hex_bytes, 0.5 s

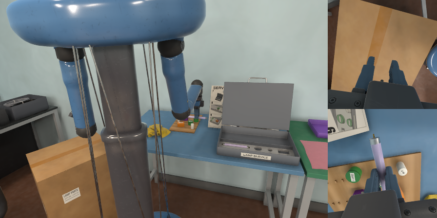R 198 562 1319, 0 100 1, -34 1 -94, 15. L -549 549 1258, -11 95 29, 69 28 -66, 31. Base. Camera 647, -2 35 94, 100 6 0

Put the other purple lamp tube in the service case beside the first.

BC1C9280C800800800E22800800800800800800AC0800800800
